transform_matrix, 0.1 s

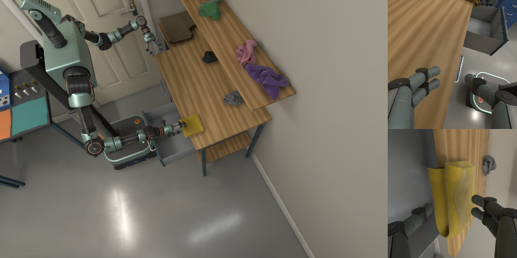R 500 -413 821, 86 5 -50, 50 0 86, 63, tips 0 -41 146, 12 39 147, -12 39 146. L 522 222 910, 10 -72 -68, -96 -24 12, 40, tips 0 29 145, 12 -28 146, -12 -28 146. Base. Camera 417 -1085 2148, 10 43 -90, 93 -35 -6
right matrix: -0.042 0.502 0.864 0.500 0.999 -0.002 0.050 -0.413 0.027 0.865 -0.501 0.821; gripper: 0.063; thumb: 0.000 -0.041 0.146; index: 0.012 0.039 0.147; middle: -0.012 0.039 0.146
left matrix: 0.254 -0.962 0.098 0.522 -0.646 -0.244 -0.723 0.222 0.720 0.120 -0.684 0.910; gripper: 0.040; thumb: 0.000 0.029 0.145; index: 0.012 -0.028 0.146; middle: -0.012 -0.028 0.146
base: 0.000 0.000 0.000

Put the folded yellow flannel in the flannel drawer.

right matrix: -0.043 0.503 0.863 0.509 0.999 -0.002 0.050 -0.414 0.027 0.864 -0.502 0.818; index: 0.012 0.040 0.147; middle: -0.012 0.040 0.146
left matrix: 0.254 -0.962 0.098 0.522 -0.645 -0.244 -0.724 0.222 0.720 0.121 -0.683 0.910
